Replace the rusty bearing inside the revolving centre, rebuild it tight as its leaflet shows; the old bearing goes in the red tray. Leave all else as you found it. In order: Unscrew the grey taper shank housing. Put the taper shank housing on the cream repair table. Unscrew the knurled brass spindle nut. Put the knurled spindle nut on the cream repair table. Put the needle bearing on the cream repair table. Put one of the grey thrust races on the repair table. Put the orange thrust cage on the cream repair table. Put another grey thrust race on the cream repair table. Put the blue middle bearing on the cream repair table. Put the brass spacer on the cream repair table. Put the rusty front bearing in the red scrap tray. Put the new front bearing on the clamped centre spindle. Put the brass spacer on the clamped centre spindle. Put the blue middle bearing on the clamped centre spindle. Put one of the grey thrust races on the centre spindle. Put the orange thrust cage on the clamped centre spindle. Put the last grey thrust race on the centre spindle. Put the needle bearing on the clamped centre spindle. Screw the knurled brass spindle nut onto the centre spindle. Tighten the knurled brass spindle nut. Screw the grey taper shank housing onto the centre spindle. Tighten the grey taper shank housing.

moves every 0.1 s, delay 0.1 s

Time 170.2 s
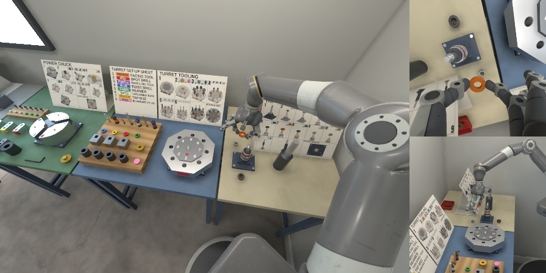C552 R550655375497600502411496545031t500472675i530603672m500526678r470604673e580550286 E546552

R509486463499486500500i500496502r500498501
R507494473499489500500
R504503484499494500500
R502508492
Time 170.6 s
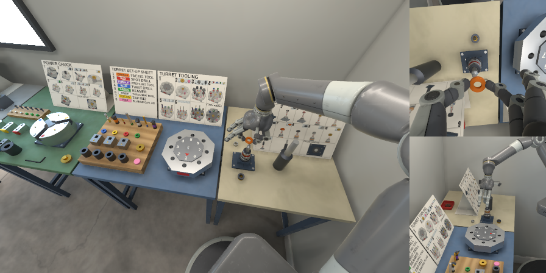C552 R553648360497600502403496526031t500472675i530598675m500526678r470600674e583540272 E546552

R501507497i500499500r500498501
R500502499499500500500
Ri500498500
R500500500
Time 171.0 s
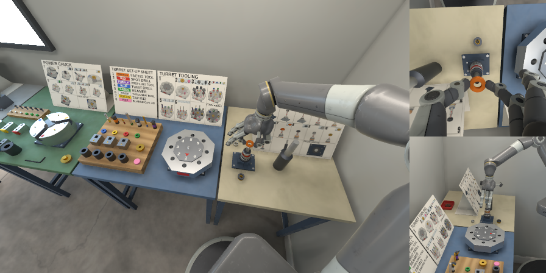C552 R554650358497600501403497524031t500472675i530596676m500526678r470598675e583540272 E546552

hold
hold
R501502500
R502505500
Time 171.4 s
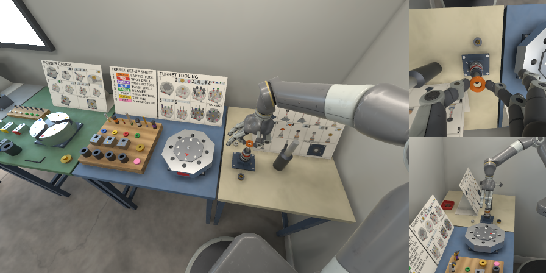C552 R554651358497600501403497524031t500472675i530595676m500526678r470598675e584540272 E546552

R501509500
R500511499
R500510499
R500507500
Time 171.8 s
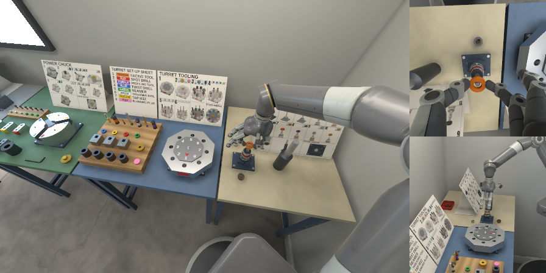C552 R554654358497600501403497524031t500472675i530595676m500526678r470598675e584541273 E546552

R500505500
R500506500
R500511500
R500516500
